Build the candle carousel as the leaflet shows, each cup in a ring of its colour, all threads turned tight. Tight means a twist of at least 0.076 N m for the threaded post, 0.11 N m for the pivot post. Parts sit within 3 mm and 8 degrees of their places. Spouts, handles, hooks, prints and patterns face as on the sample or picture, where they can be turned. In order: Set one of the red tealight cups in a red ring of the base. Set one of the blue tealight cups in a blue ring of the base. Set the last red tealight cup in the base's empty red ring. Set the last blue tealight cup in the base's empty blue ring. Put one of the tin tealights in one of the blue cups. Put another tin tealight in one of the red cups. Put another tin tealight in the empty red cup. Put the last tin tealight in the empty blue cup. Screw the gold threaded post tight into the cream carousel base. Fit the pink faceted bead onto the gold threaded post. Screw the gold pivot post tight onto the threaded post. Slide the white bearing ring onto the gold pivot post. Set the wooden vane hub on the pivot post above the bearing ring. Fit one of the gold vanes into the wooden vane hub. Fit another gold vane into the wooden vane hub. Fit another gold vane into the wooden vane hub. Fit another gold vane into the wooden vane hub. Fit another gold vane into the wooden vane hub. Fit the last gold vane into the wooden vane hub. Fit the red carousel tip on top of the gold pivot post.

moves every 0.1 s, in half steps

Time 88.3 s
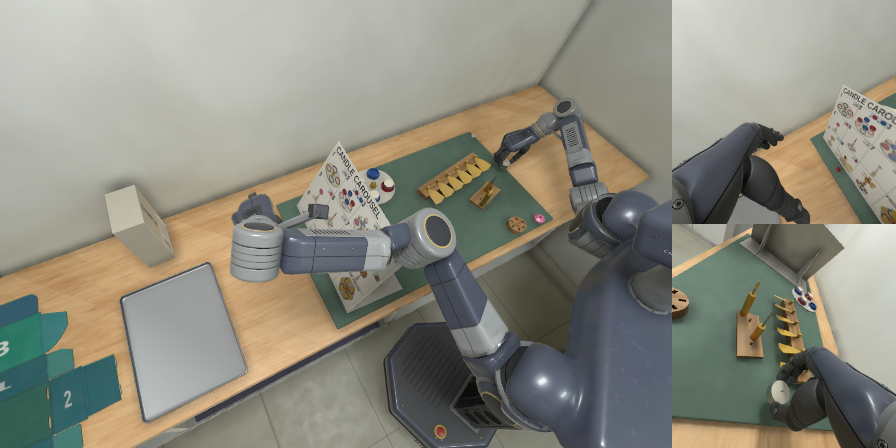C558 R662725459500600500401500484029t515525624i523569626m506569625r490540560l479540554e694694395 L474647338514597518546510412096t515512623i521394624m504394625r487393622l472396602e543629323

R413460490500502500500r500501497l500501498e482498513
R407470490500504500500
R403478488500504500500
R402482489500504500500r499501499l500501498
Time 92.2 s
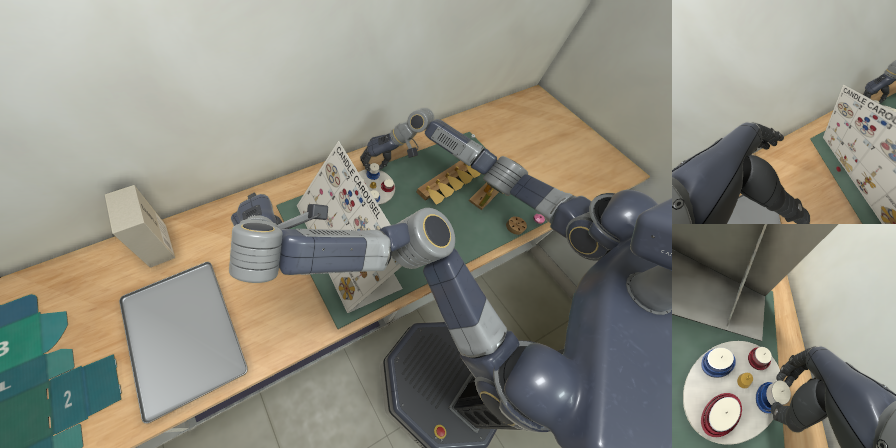C558 R543728450499600500400499500029t513525624i523569626m506569625r490543556l478541551e632686408 L474647337514597518546510412096t515512623i521394624m504394625r487393622l472396602e544629323

hold
hold
R502504496
R500510497
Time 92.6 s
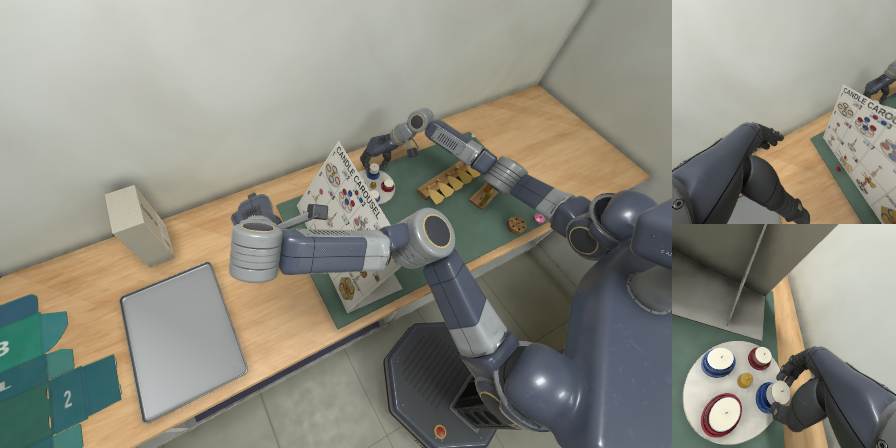C558 R543728450499600500400499500029t514525624i523569626m506569625r490543556l478541551e632687408 L474647337514597518546510412096t515512623i521394624m504394625r487393622l472396602e544629323

R500512497
R500510497
R503512498
R503512498
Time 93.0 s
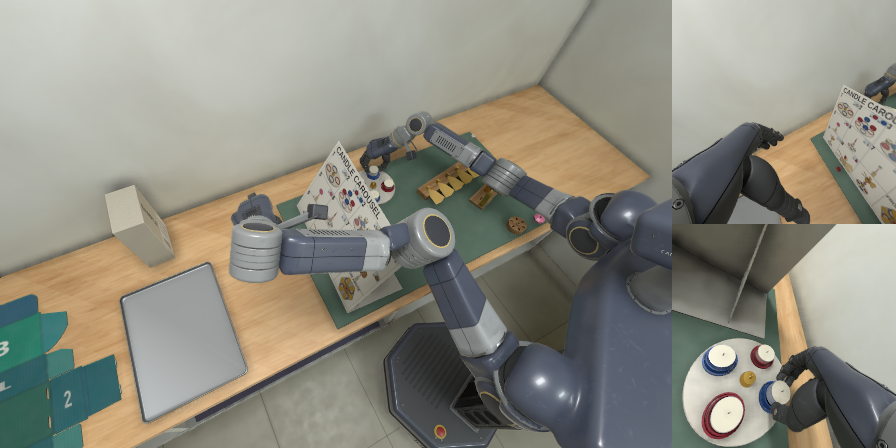C558 R542731450500600500400500500029t514525624i523569626m506569625r490543556l478541551e631688408 L474648337514597518546510412096t515512623i521394624m504394625r487393622l472396602e544629323

R502512499
R502508499
R503504498
R503504498
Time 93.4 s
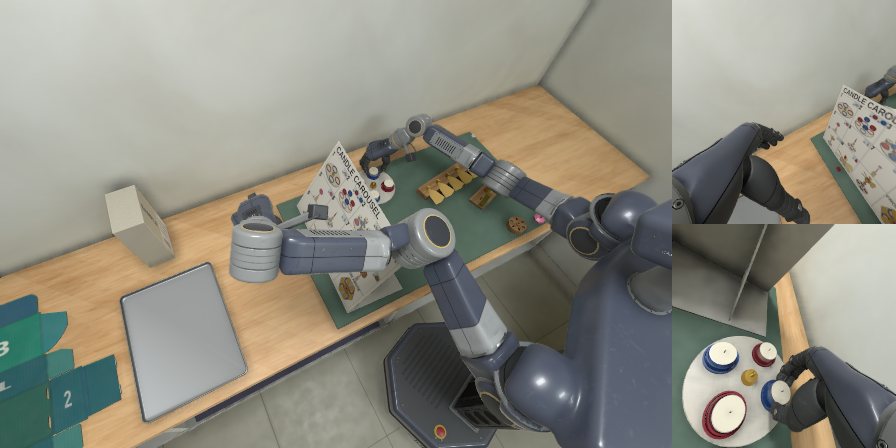C558 R542733450499600500400499500029t514524624i523569626m506568624r490543556l478541551e631688407 L474647337514597518546510412096t515512623i521394624m504394625r487393622l472396602e544629323

hold
hold
R503500498t501506499i500497499m500498500
R503498498t500501500i500501500m500500501
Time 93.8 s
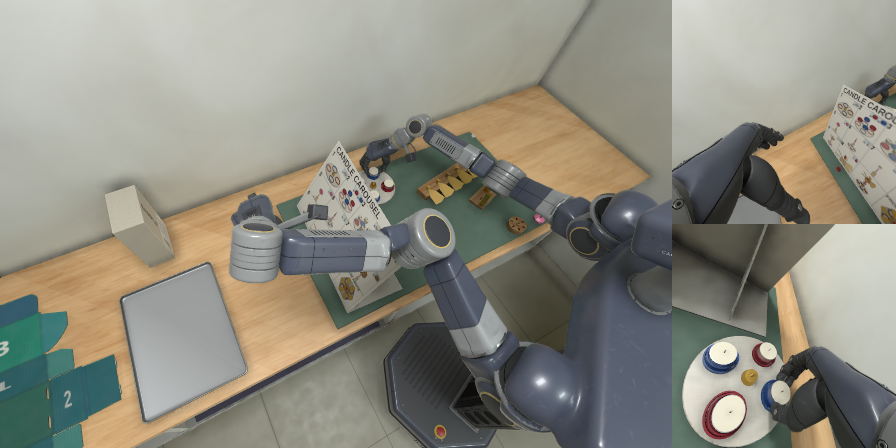C558 R542733450499600500400499500029t514524624i523569625m506569625r490543556l478541551e631688407 L474648337514597518546510412096t515512623i521394624m504394625r487393622l472396602e544629323

Rt500499500i500502500m500502500
R502498499t500497500i500503500m500503500
R503490498t500496500i500504500m500504500
R505478496t500495500i500506500m500506500r500499502l500499501
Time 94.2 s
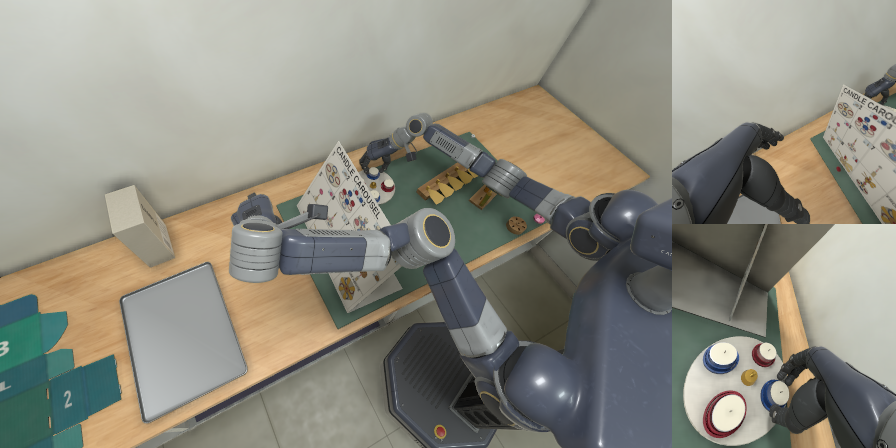C558 R543732450500600500400500500037t514520624i523573626m506572625r490543556l478541551e631688407 L474648337514597518546510412096t515512623i521394624m504394625r487393622l472396602e544629323

R515468494502498499500t501496500m500504500r500496504l500498505
R530464487502494499500t501498500r500499505l500499504e528494511
R554466479500490500500m500501501r500499503l500499503
R575470474498484501500r500501504l501499504
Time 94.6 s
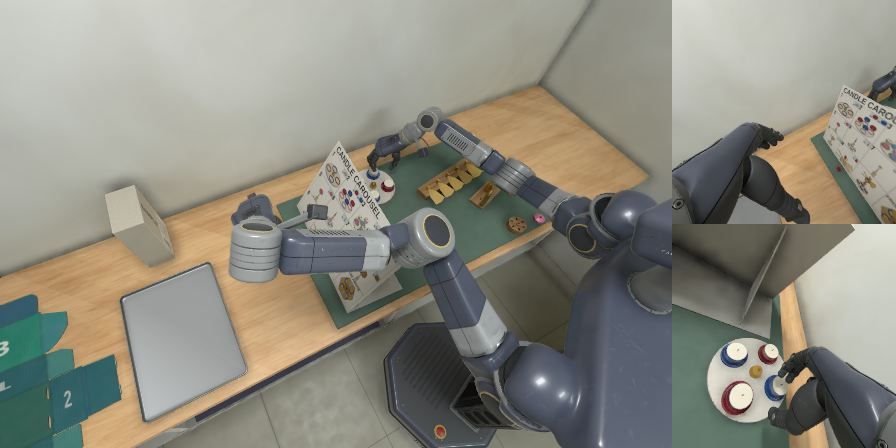C558 R549725447500600501400500496043t515518624i523577626m506576625r490541561l478540555e639689409 L474647337514597518546510412096t515512623i521394624m504394625r487393622l472396602e544629323

R588474471497480500500l501499504
R596474468499476498500r500501503l501500504
R599476466500472500500r500500502
R599478466499470498500e562512493
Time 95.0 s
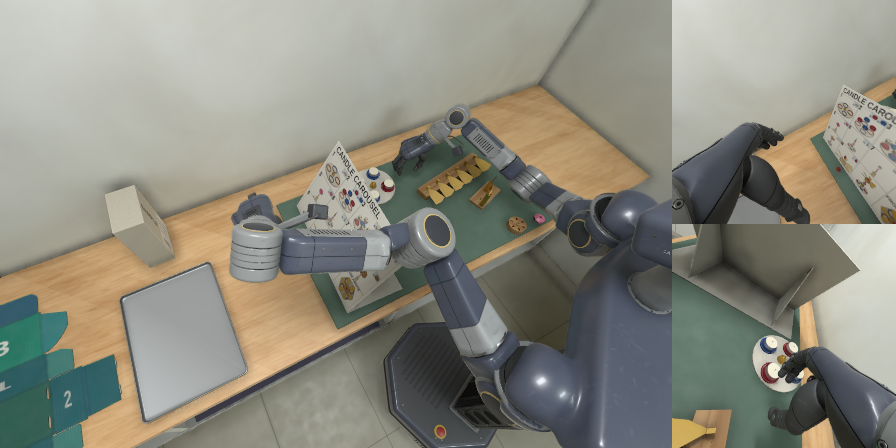C558 R572719440499600501403499476044t515518624i523577626m506576626r490542565l479539559e654695408 L474647337514597518546510412096t515512623i521394624m504394625r487393622l472396602e544629323

R599478466499470498500r500499501e560506493
R600480467499468498500r500499501
R600482467499468498500
R599482466499468498500
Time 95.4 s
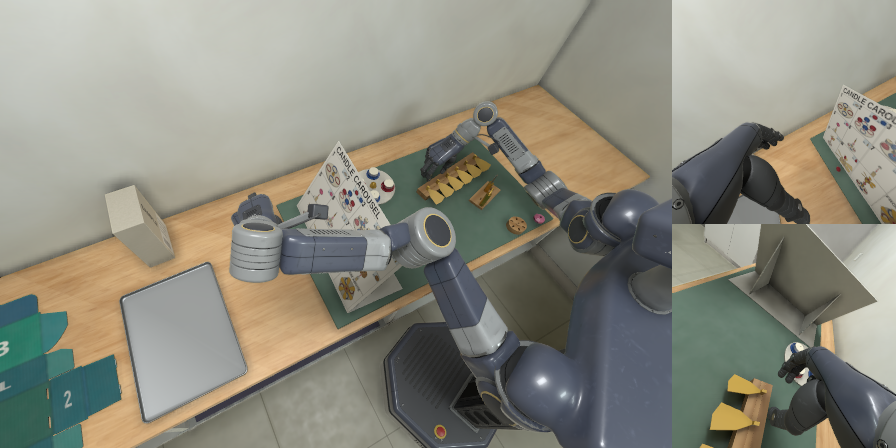C558 R594715433500600501411500454044t515518624i523577626m506576626r490541566l479539560e667697405 L474647338514597518546510412096t515512623i521394624m504394625r487393622l472396602e544629323

R599482466499468498500e559496488
R600484467497468500500e577476492
R602486466499470498500e587462490
R602488466499472498500e590456483
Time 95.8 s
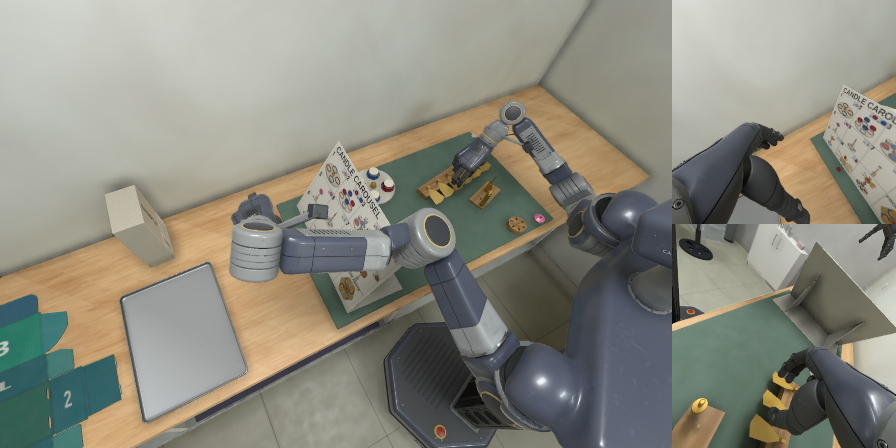C558 R616712426500600501424501435044t515518624i523577626m506576626r490541566l479539560e684694401 L474647338514597518546510412096t515512623i521394624m504394625r487393622l472396602e543629323

R596492468497476500500e588452477
R588494471497480500500e582446473
R574500475500486500500e564458472
R554506479500490500500e546470475
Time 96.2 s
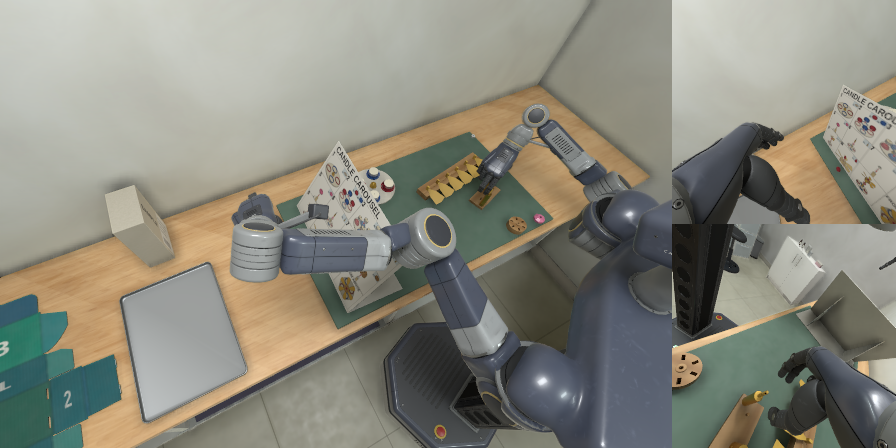C558 R634712420500600501433500425044t515518624i523577626m506576626r490541566l479539560e702684395 L475647338514597518546510412096t515512623i521394624m504394625r487393622l472396602e543629323

R532510486499494498500e526480485
R515510494e512486496
Re504492499
R502500499
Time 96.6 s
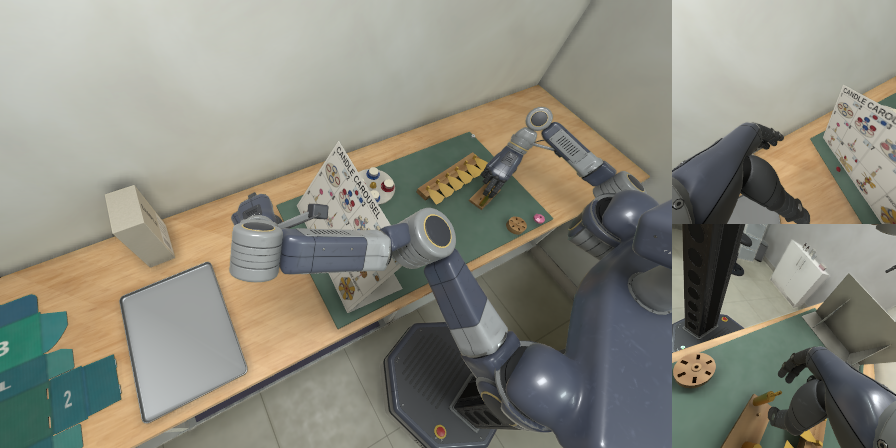C558 R637714419501600500435500424044t515518624i523577626m506576626r490541566l479539560e706681392 L474647338514597518546510412096t515512623i521394624m504394625r487393622l472396602e543629323

hold
hold
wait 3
R498498497
hold
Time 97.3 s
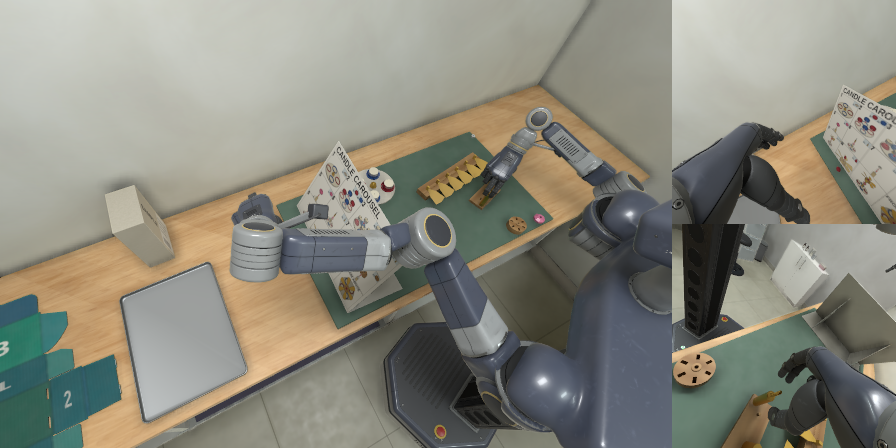C558 R637714419501600500435500424044t515518624i523577626m506576626r490541566l479539560e706681392 L474647338514597518546510412096t515512623i521394624m504394625r487393622l472396602e543629323

hold
hold
R500514497500498500500t500505500i500495500m500494500
R500530497
R502534499500498503500t500505500i500495500
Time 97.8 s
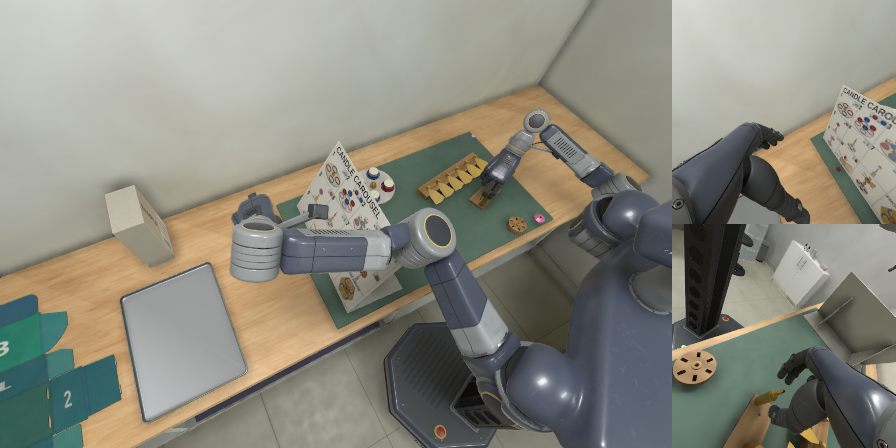C558 R637717419501600500435500424036t515521624i523573626m506572626r490541566l479539560e705683392 L474647338514597518546510412096t515512623i521394624m504394625r487393622l472396602e543629323

R502530499m500498499
R500522497t501507499i500496499m500496499r500500498l500500498
R500512497t500501500i500498500m500499500r500500501l500500499
R500504497i501500500m500501500r500500501l500500501
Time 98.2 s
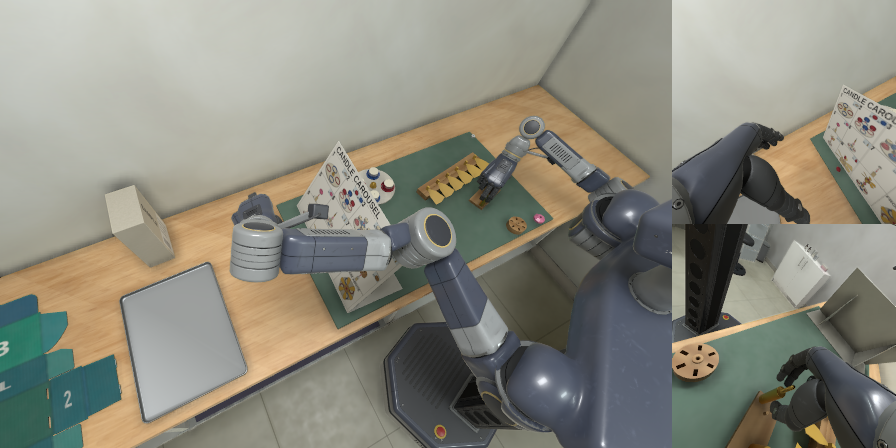C558 R637723419499600500436499423027t515526624i523569625m506568625r490541565l479539559e705686391 L474647338514597518546510412096t515512623i521394624m504394625r487393622l472396602e543629323

Ri500501500l500500501
Ri500501500
Rt500499500
Rt500504500i500496500m500496500
R500500497t500505500
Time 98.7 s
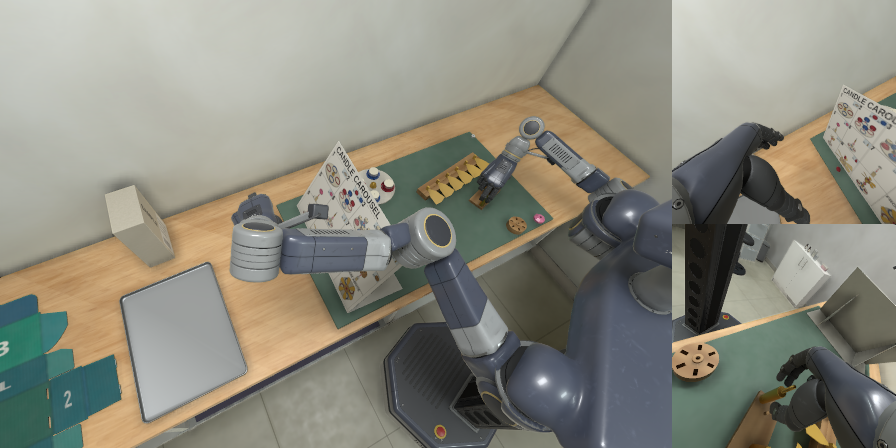C558 R637723419499600500436499423027t515525624i524568625m506568625r490541566l478539560e705686390 L474647338514597518546510412096t515512623i521394624m504394625r487393622l472396602e543629323

R500502497i500495500m500496500
Rt500504500i500495500m500496500
Rt500504500i500495500m500496500
Rt500504500i500495500m500496500
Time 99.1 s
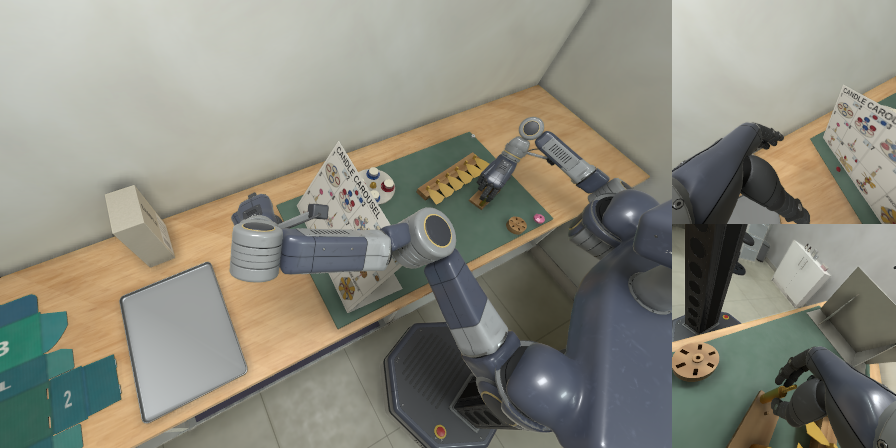C558 R637723419499600500436499423017t515531624i524562625m506563625r490541566l478539560e705686390 L474647338514597518546510412096t515512623i521394624m504394625r487393622l472396602e543629323

Rt500504500i500495500m500496500
Rt500504500i500495500m500496500
Rt500499500i500497500m500496500
Rt500499500i500500499m500496501
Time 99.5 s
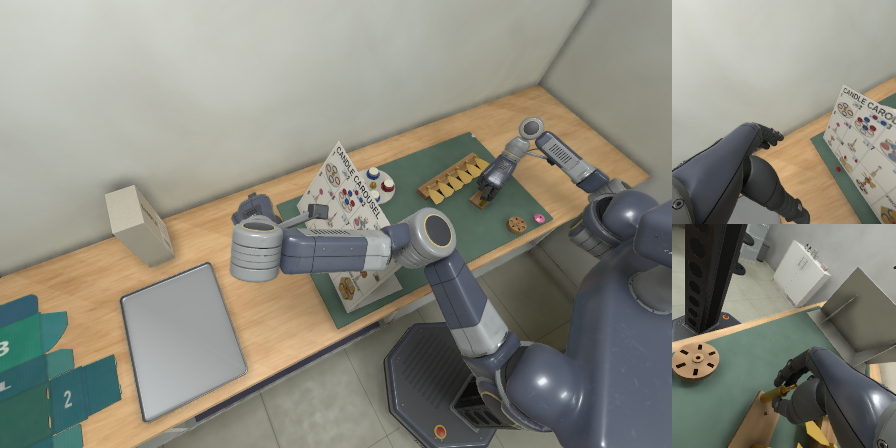C558 R637723419499600500436499423012t515531625i524559626m506558625r490541566l478539560e705686390 L474647338514597518546510412096t515512623i521394624m504394625r487393622l472396602e543629323

Rm500495500
Ri500501500m500495500
Rt500507499i499497500m500499499r500500499
Rt501511497i499495499m500499498r500500497l501500497
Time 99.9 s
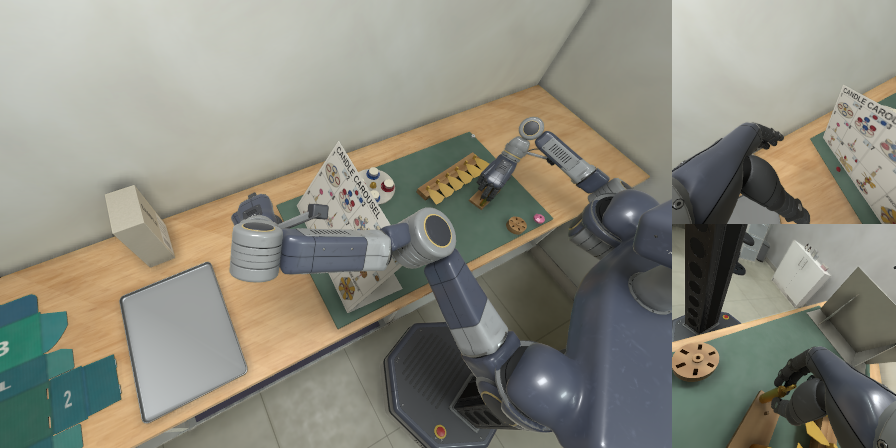C558 R637723419499600500436499423010t515532625i524559626m506556626r490541566l479539560e705686390 L474647338514597518546510412096t515512623i521394624m504394625r487393622l472396602e543629323

R500494497t500509497i499496499
R500488497t501508497i499495498m500497498r500500497
R499482498t501508497i499494498m500496498r500500497l500500498e502486509
R490472500t501509498l500500498
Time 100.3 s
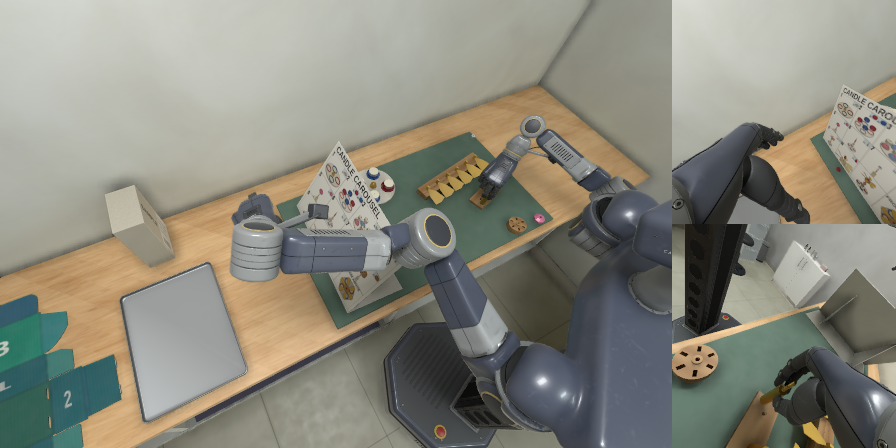C558 R637721419500600500436499423009t515533624i524559625m506556625r490540562l479539556e705685391 L474648338514597518546510412096t515512623i521394624m504394625r487393622l472396602e543629323

R477464502500502500500r500500497l501501498
R454462505500504500500t501511497i499493498r500500497l501501498
R433466510500506500500t502512496m500495498l500501498
R412474513500508500500t502513496i498492497r500501497l500500498e448480551
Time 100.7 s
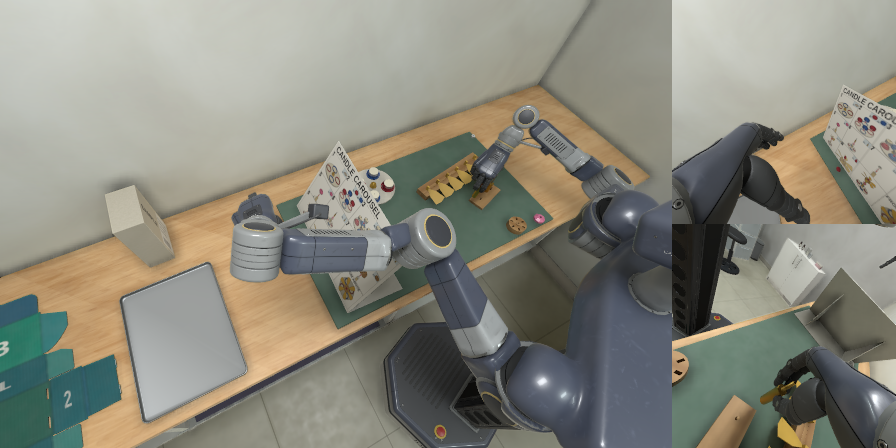C558 R625713421500600499433499426008t515534624i524559626m506556625r491540559l479540553e700681398 L474647338514597518546510412096t515512623i521394624m504394625r487393622l472396602e543629323

R401480514500510500500l500500498e440478553
R398484514502510499500i498491497l500501498e432484549
R396488515503512500500r499501499e430484543
R396490515501514502500
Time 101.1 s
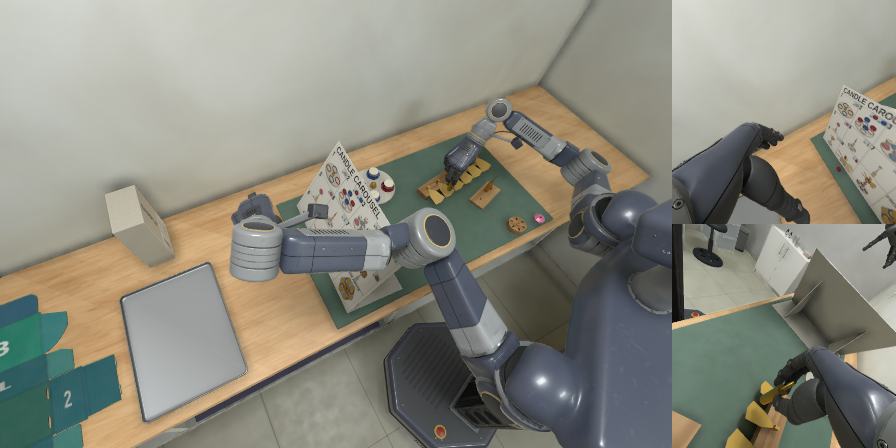C558 R602711425500600500427500432008t515534624i524559626m507556625r490542557l479541551e685677409 L474647338514597518546510412096t515512623i521394624m504394625r487393622l472396602e543629323

R398492517501514502500
R398494517501512502500r500501499
R396496515501512502500e416480525
R396500515501514502500
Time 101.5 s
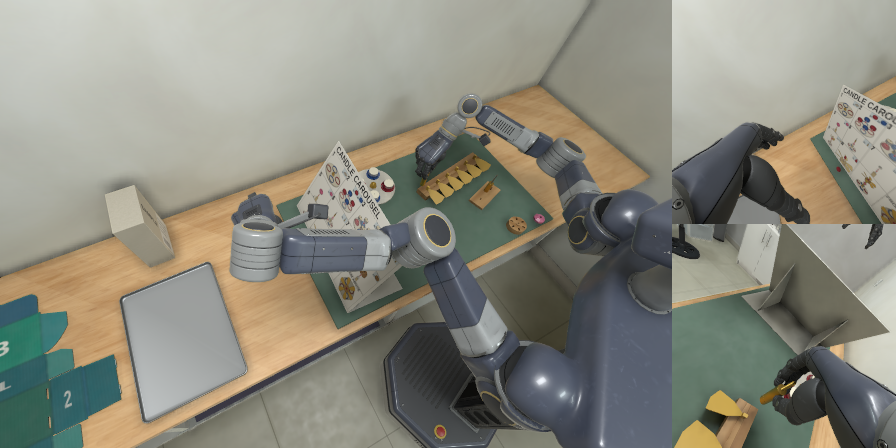C558 R579710430500600499421500439008t515534624i524559626m507556625r490543556l478541551e667674416 L474648338514597518546510412096t515512623i521394624m504394625r487393622l472396602e544629323

R398500517501514502500
R398502517501512502500
R399504516503510500500e400480500
R405508516503510500500e402478493
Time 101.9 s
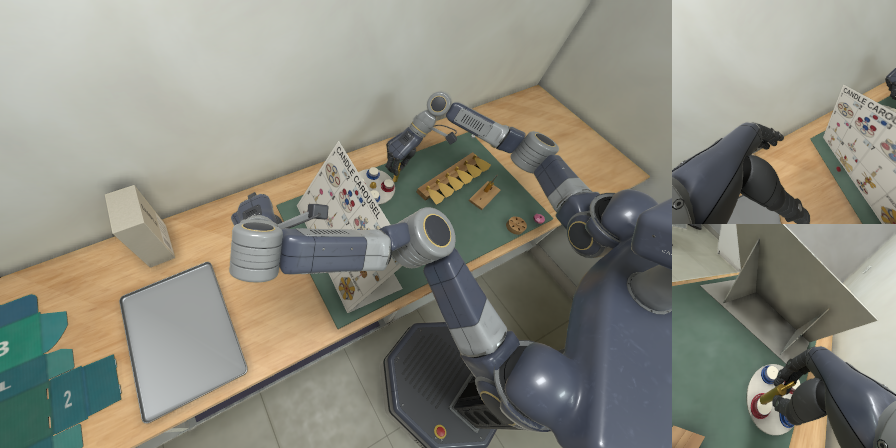C558 R556711433500600500416500446008t515534624i524559626m507556625r490543556l478541551e647670417 L474647338514597518546510412096t515512623i521394624m504394625r487393622l472396602e544629323

R414510515501508502500e406482485
R436514511501506502500
R456518508
R478518504
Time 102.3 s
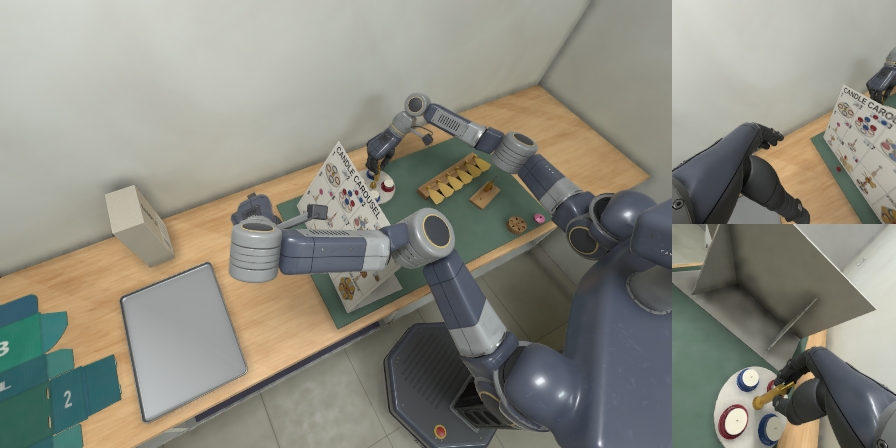C558 R542715436500600500414500449008t515534624i524559626m507556625r490543556l478541551e630668414 L474648337514597518546510412096t515512623i521394624m504394625r487393622l472396602e544629323

R493512500
R500506500500502500500
hold
hold
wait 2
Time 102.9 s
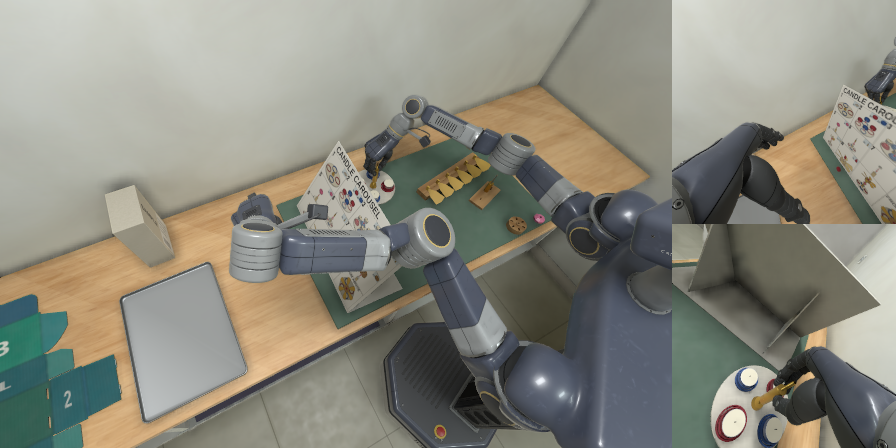C558 R541716436500600500413500450008t515534624i524559626m507556625r490543556l478541551e628668413 L474647337514597518546510412096t515512623i521394624m504394625r487393622l472396602e544629323

hold
hold
R503496498
hold
R503498498
Rt503513496i498490496m499496498
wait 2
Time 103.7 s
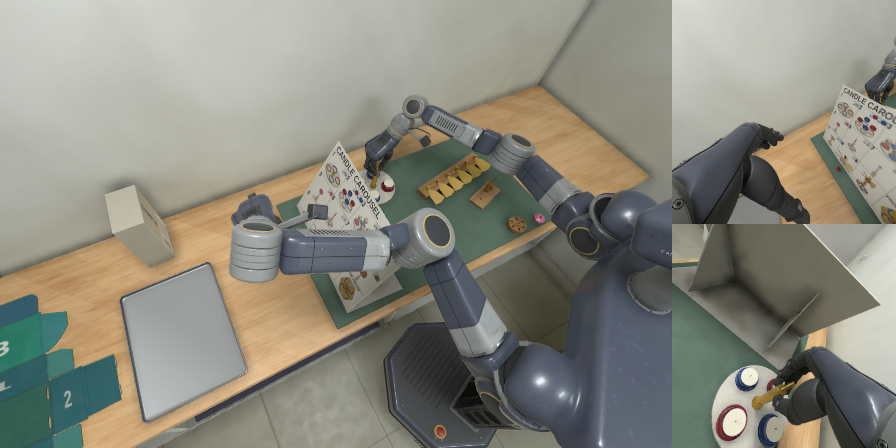C558 R542716436500600500413500450007t515534624i525558625m506555624r490543556l478541551e629668413 L474648337514597518546510412096t515512623i521394624m504394625r487393622l472396602e544629323

hold
hold
Rm500498499
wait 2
R502502499
R500506500
R500508500
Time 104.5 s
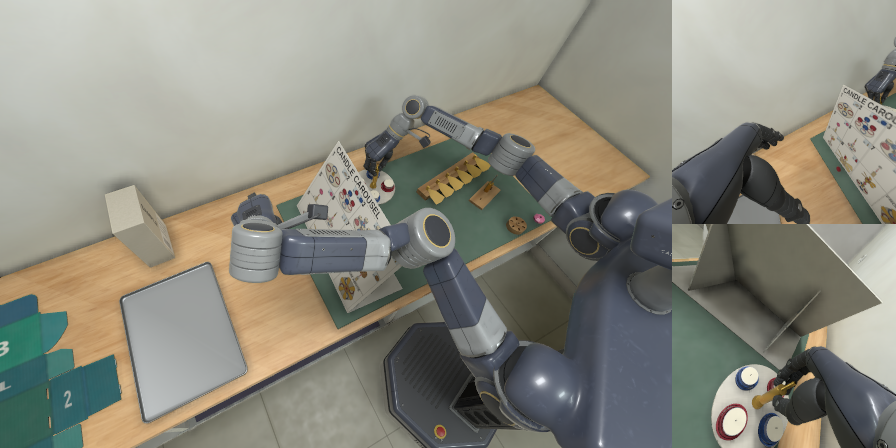C558 R542717437500600500413500450007t515534624i525558625m506555624r490543556l478541551e628669413 L474647337514597518546510412096t515512623i521394624m504394625r487393622l472396602e544629323

R502508499
R503508498
R502510496
R503510498
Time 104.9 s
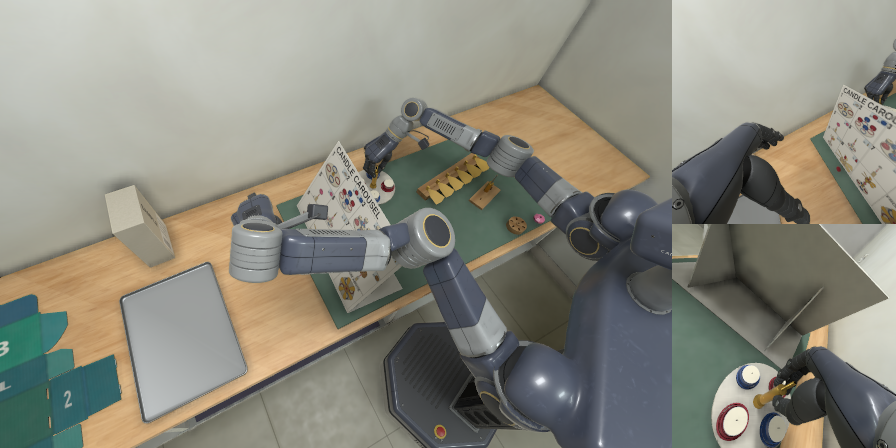C558 R541720437500600500413500450007t515534624i525558625m506555624r490543556l478541551e628670412 L474647337514597518546510412096t515512623i521394624m504394625r487393622l472396602e544629323

R502508499500506500500
R502504499502534499500
R501502494502562499500m500499500e568512517
R501500494501574502500
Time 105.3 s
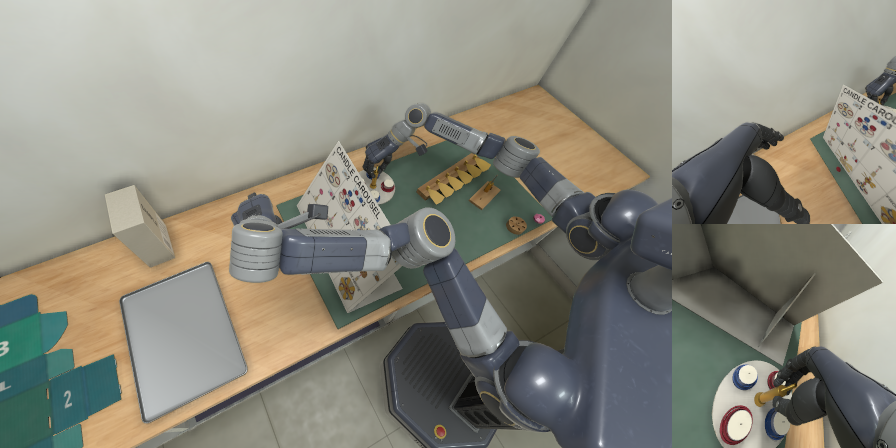C558 R542721437500600500404500473007t514534624i524557625m506555624r490543556l478541551e636672415 L474647337514597518546510412096t515512623i521394624m504394625r487393622l472396602e544629323

R501500494500576503500
R499502496498574501500
R499502496500574500500
R498500494500572500500t505514496i497491497e496508498
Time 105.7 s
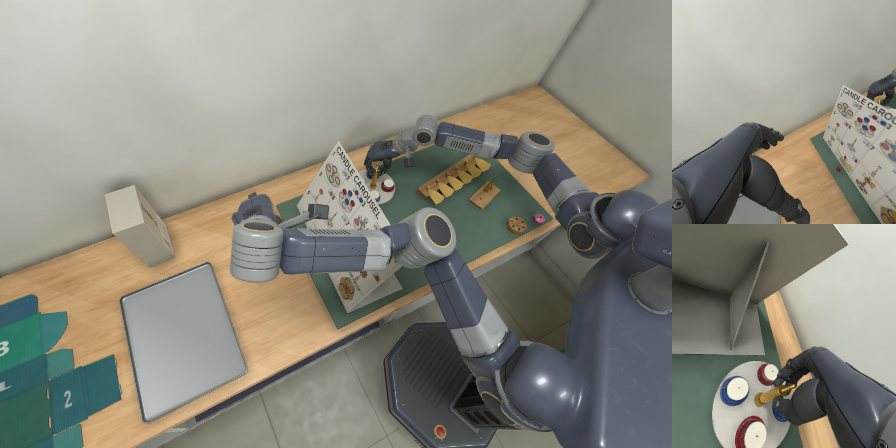C558 R542721437500600500404500529007t514534624i524557625m506555624r490543556l478541551e644669417 L475647338514597518546510412096t515512623i521394624m504394625r487393622l472396602e544629323

R498500494500552500500
Re491516494
R499500496501504502500
hold
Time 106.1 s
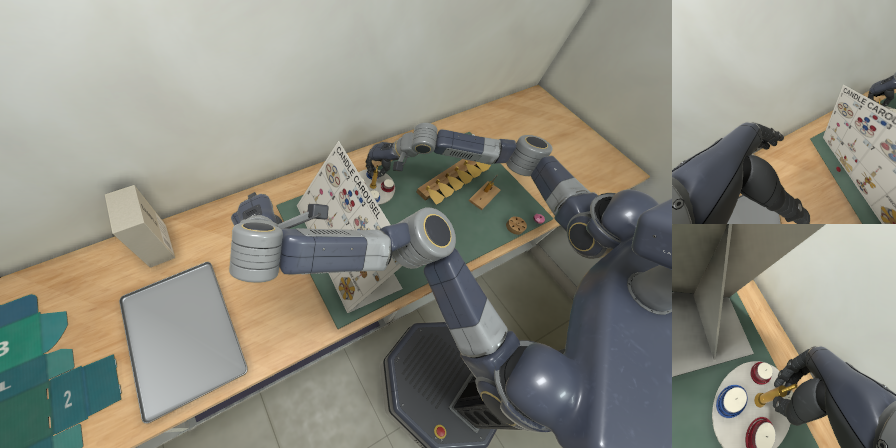C558 R542721437499600500413499550008t514533624i523557625m506555624r490543556l478541551e644672416 L474647338514597518546510412096t515512623i521394624m504394625r487393622l472396602e544629323

Rt506513496i499492497
R499498496500496500500t502506499i499496499m500499500
R502494493499492498500t500499500i500501500m500501500
R504494485500488497500t500498500i499502500m500502500
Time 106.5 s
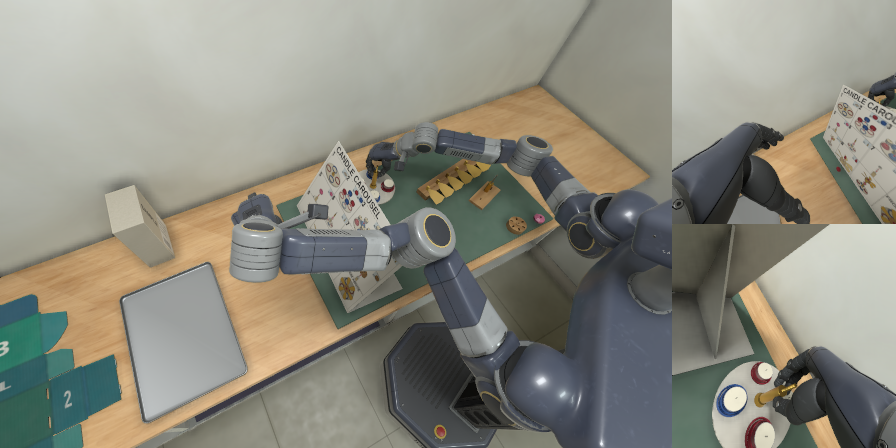C558 R542720437500600500412500547009t514533624i524559626m505556625r490543556l478541551e644672416 L474648338514597518546510412096t515512623i521394624m504394625r487393622l472396602e544629323

R505496474500488500500t500497500i500502500m500503500
R510496480500488500500t500495500i500503499m500503499
R516498501500486500500i500504499m500503498r500498502l500499502
R515500514500486500500t501498500i500504500m501500498r500498506l500498505
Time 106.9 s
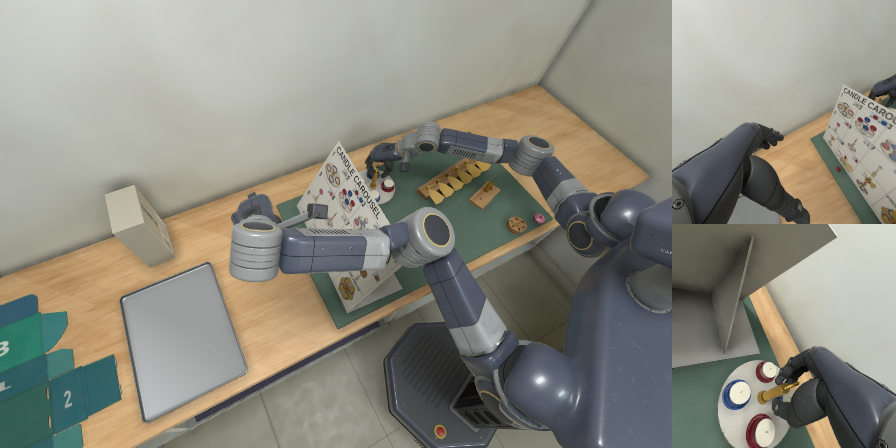C558 R544720436500600501408499539021t514529624i524564625m505566626r490542556l478541551e646673416 L474648338514597518546510412096t515512623i521394624m504394625r487393622l472396602e544629323

R509500518500488500500i500502500m501499498r500500505l500499504
R507500520500488500500m501500499r500500503
R510500517500486500500m501500500r500500502l500500502
R514500512500488500500i499497499m500500501r500500502
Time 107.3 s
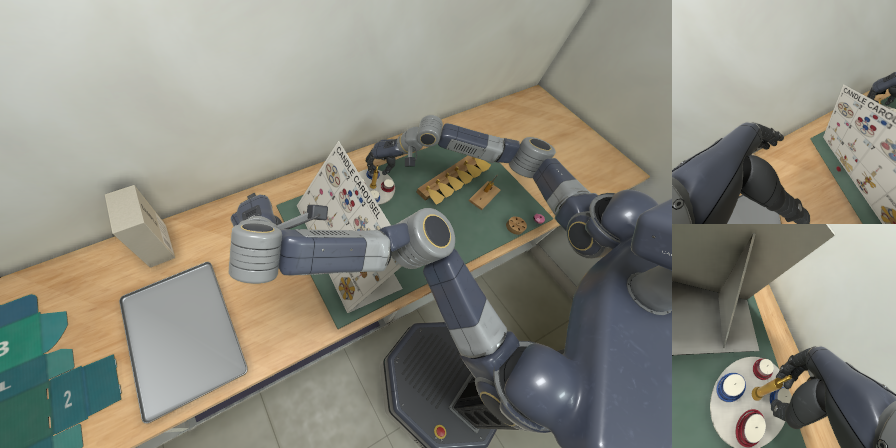C558 R545720439499600500404499530024t515528624i524569626m506565624r490541562l478540556e647674416 L474648337514597518546510412096t515512623i521394624m504394625r487393622l472396602e544629323

R515498506500488500500i499496499r500500502
R490498500500488500500i499495499r500500502l501500502e476492501
R454498495502488499500i499494499r500500502
R455498486502486499500r500500502
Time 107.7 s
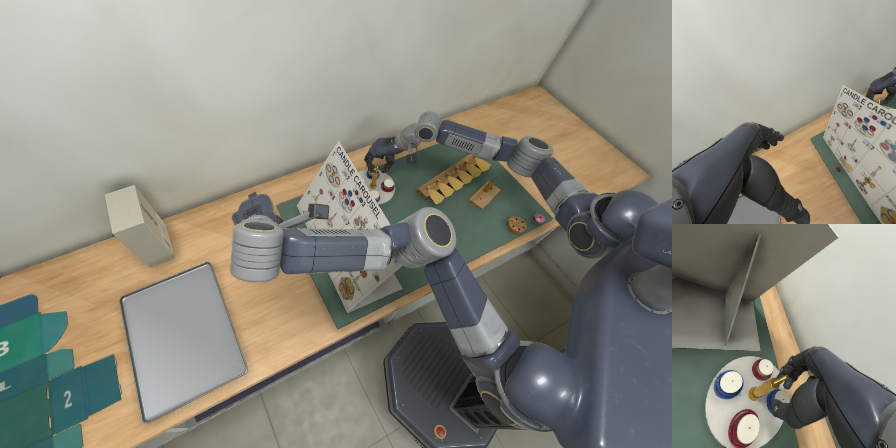C558 R542720440500600500402500521022t515528624i523564625m506565625r490541564l479540558e643673416 L475647338514597518546510412096t515512623i521394624m504394625r487393622l472396602e544629323

R487498480500488500500i500500501l500500501
R501498474500488500500r500499501
R496500471500488500500t503502500i501502500
R506498475500488500500t504504500
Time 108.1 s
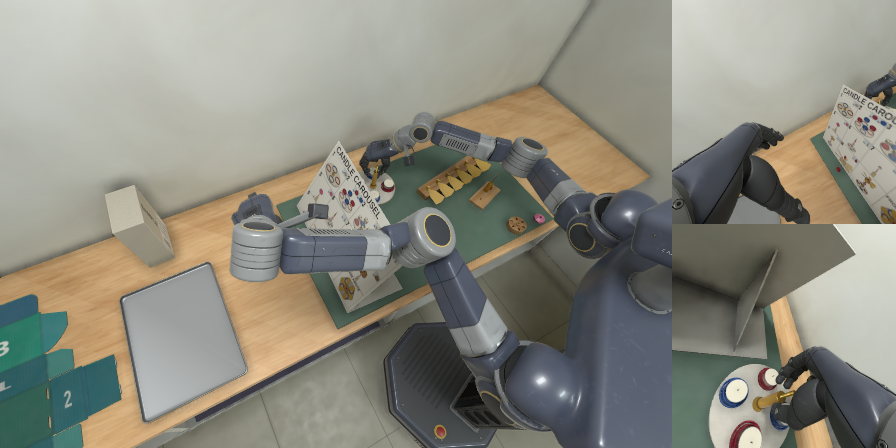C558 R540720436500600501401500511025t512524625i523565626m506565625r490540566l478540559e641674415 L475647338514597518546510412096t515512623i521394624m504394625r487393622l472396602e544629323

R528498481498488501500t504506499
R533498500500488500500
R522498519500488500500t499500500
R509500526500488500500
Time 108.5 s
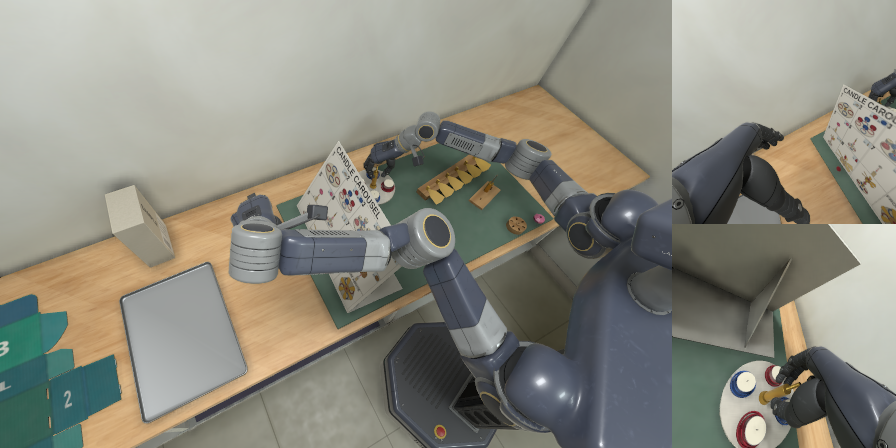C558 R544720436500600500400500502022t516530624i524566625m506568626r490540566l478540559e644676415 L474647337514597518546510412096t515512623i521394624m504394625r487393622l472396602e543629323

R500502520500488500500
R499500518500488500500i499498500m500498499
R503498518500488500500i499496500
R508498514500488500500
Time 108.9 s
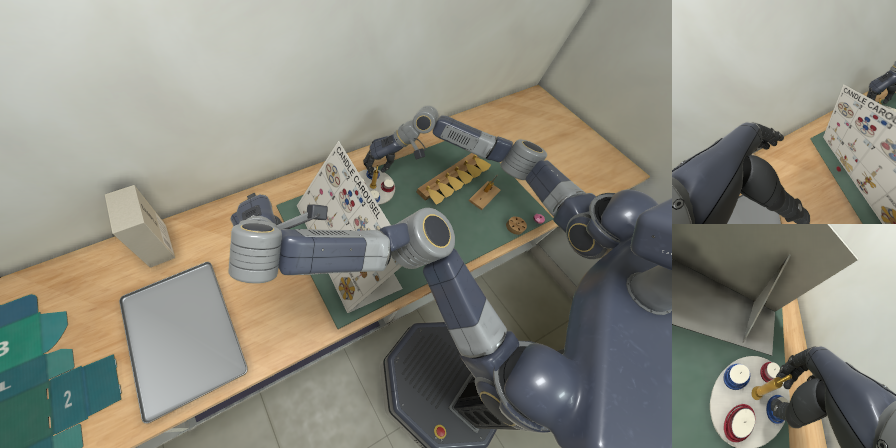C558 R544720440500600500400500492023t515528625i524569626m506565625r490540566l478540559e641675415 L474648337514597518546510412096t515512623i521394624m504394625r487393622l472396602e544629323

R512498509500488500500i499495499
R489498496502488499500i499493499
R458500477502488499500e446484491
R463498470500486500500i500495499
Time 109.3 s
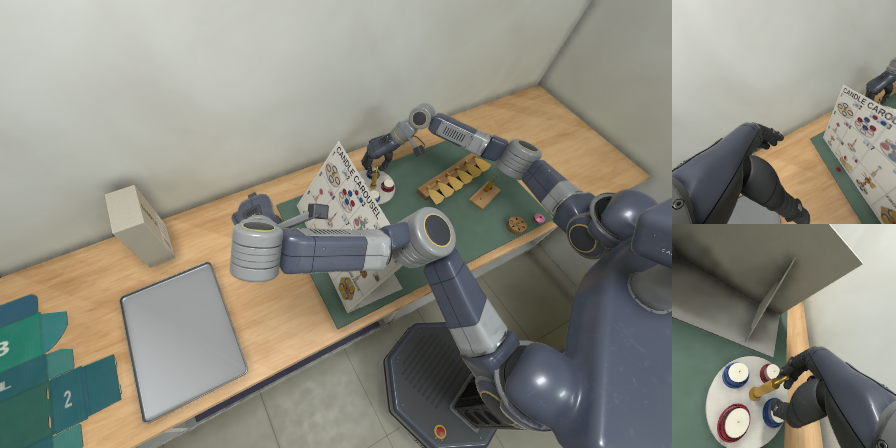C558 R542720441500600500401500484021t515528625i523564626m506565625r490540566l478540559e635674414 L474647338514597518546510412096t515512623i521394624m504394625r487393622l472396602e544629323

R496496475500488500500i500501500
R509498476500488500500i501503500
R504500472500488500500t503502499
R514498479501488502500
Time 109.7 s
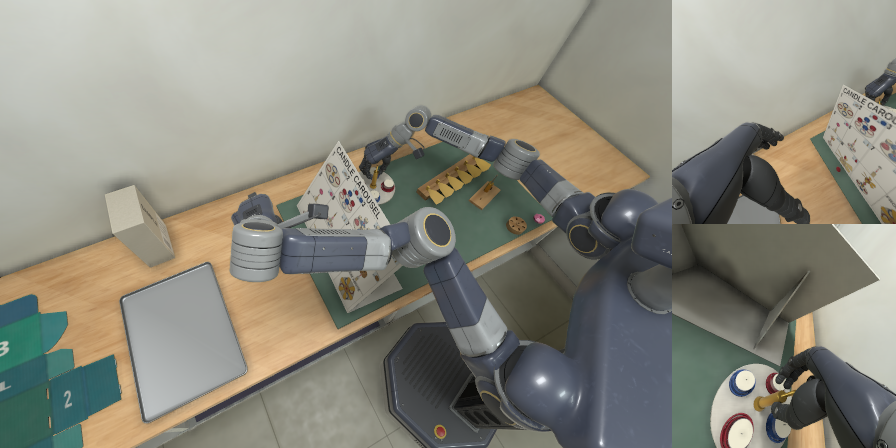C558 R540720435500600500403501474025t513525625i524565625m506565625r490540566l478540559e635674414 L475647338514597518546510412096t515512623i521394624m504394625r487393622l472396602e544629323

R532498493501488502500t503505499
R530498513500488500500t501502500
R511500524499488498500
R498500527499488498500t499499500
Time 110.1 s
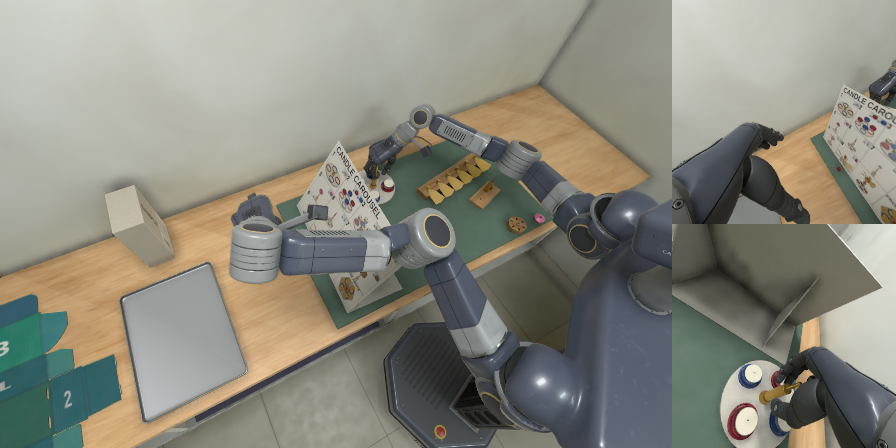C558 R544720437500600501407500465023t516529624i524565625m506569626r490540566l478540559e636675414 L474647337514597518546510412096t515512623i521394624m504394625r487393622l472396602e544629323

R493498520500488500500
R493498518500488500500i499498500
R498500517500488500500
R504500515502488499500i498495499
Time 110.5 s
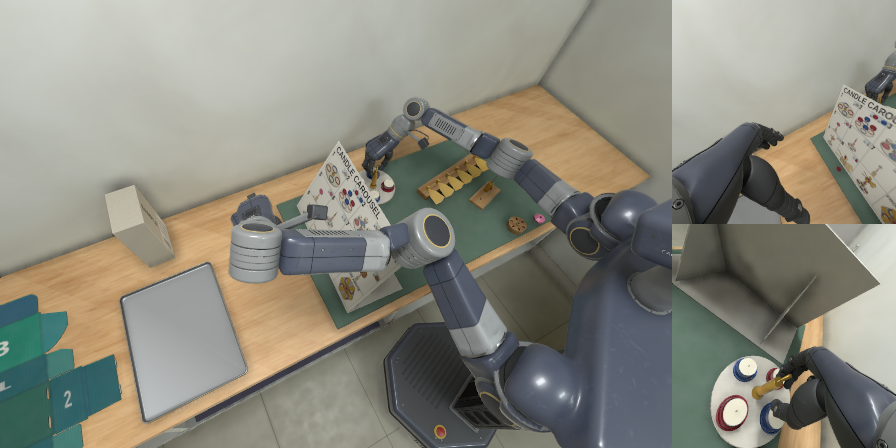C558 R542720441500600500410500456024t515528624i524569626m506565625r490540566l478540559e627671412 L474648337514597518546510412096t515512623i521394624m504394625r487393622l472396602e544629323

R507498512502488499500
R508498507500492500500i499493498
Ri500493498
R505498496
